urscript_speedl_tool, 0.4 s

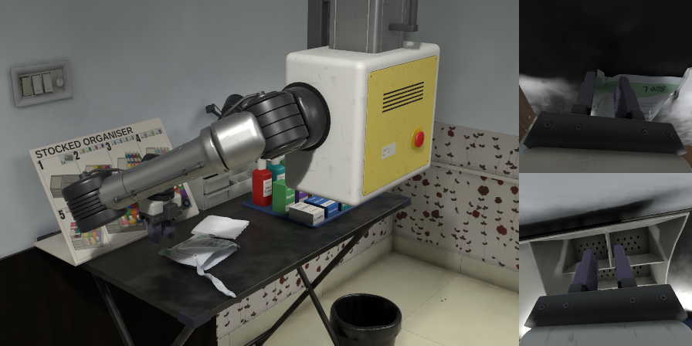R -144 607 1969, -37 87 32, 65 0 76, 26. L -249 666 1452, -3 100 0, 67 2 74, 30. Base. Camera 1467, 0 33 94, 100 1 0

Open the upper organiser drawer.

speedl(in_tool([0.000, 0.000, 0.000, 0.00, 0.00, 0.00]), a=5) # right
rq_move(185) # right
speedl(in_tool([0.021, 0.091, -0.033, 0.32, 0.33, 0.38]), a=5) # left
rq_move(174) # left
set_base([0.000, 0.000, 0.000])
